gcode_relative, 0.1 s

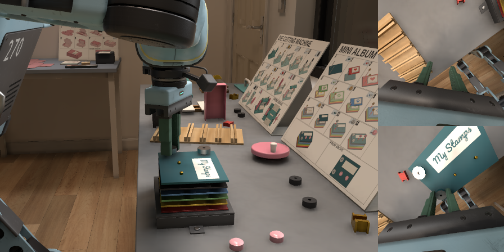R 394 -99 95, 0 -1 -100, -49 -87 1, 25. L 403 132 130, 0 -1 -100, -81 -59 1, 42. Base. Camera 343 -842 348, 11 96 -27, 99 -12 0

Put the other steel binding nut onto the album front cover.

T1 G91 G1 X0.0 Y0.0 Z0.0 A0.0 B-0.1 C-11.9 S0.0
